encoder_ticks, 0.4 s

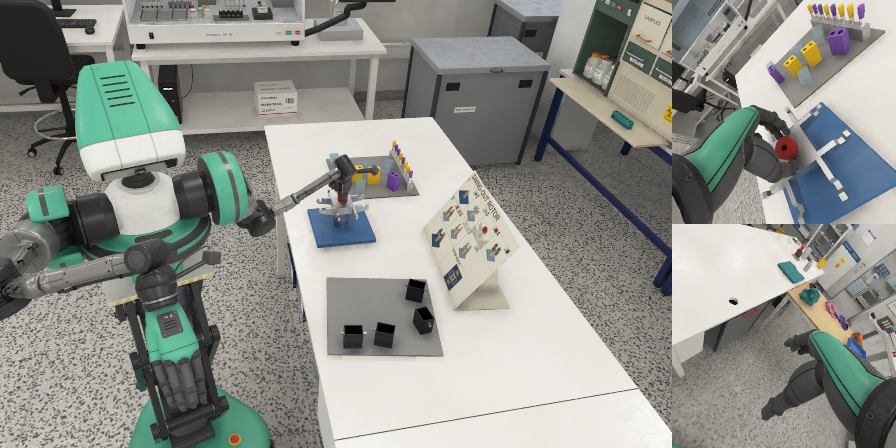R joints 106 23 -77 80 -110 91 -125, 556 -44 454, 0 0 -100, 100 0 0, 96, tips 15 -12 123, 21 106 124, 4 106 125, -13 107 122, -28 104 102. L joints -27 19 97 98 -8 -103 60, -187 700 140, 0 -1 -100, 92 -39 0, 41, tips 15 -19 124, 24 -75 125, 6 -75 126, -10 -40 66, -21 -39 60. Torso joints 415. Base. Camera 1168 -127 1245, -68 40 -61, 48 88 5
3258,2313,1175,2962,798,3084,621,96,15,-12,123,21,106,124,4,106,125,-13,107,122,-28,104,102,1735,2262,3157,3167,1961,880,2733,41,15,-19,124,24,-75,125,6,-75,126,-10,-40,66,-21,-39,60,415,0,0,2048

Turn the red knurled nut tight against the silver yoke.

3258,2314,1175,2963,798,3084,621,96,15,-12,123,21,106,124,4,106,125,-13,107,122,-28,104,102,1727,2244,3162,3187,1988,904,2693,18,15,-24,124,24,-70,125,6,-68,125,-10,-40,66,-21,-39,60,415,0,0,2048
